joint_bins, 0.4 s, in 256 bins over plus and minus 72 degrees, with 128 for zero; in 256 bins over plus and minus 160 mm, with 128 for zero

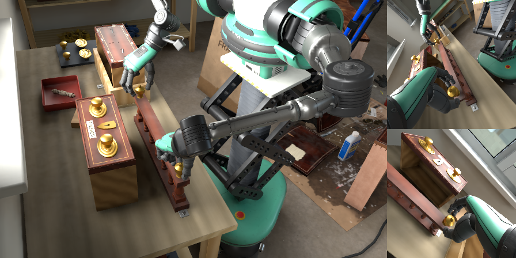R joints 128 36 -122 128 61 -67 100, 444 -60 142, 1 0 -100, 100 0 1, 38, tips 15 19 124, 24 73 125, 6 73 125, -10 42 59, -22 40 53. L joints 110 58 -111 78 136 -78 -88, 508 283 139, -1 1 -100, 17 99 1, 37, tips 15 -20 124, 24 -73 125, 7 -73 125, -10 -42 59, -22 -41 54. Torso joints 235. Camera 838 775 773, -45 -61 -65, -83 55 6

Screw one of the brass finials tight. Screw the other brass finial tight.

135 143 116 122 153 177 37 101 128 129 128 128 128 128 128 128 128 128 128 131 128 128 130 142 150 116 162 99 170 203 103 128 128 128 128 128 128 128 128 128 128 129 132 128 128 130 128
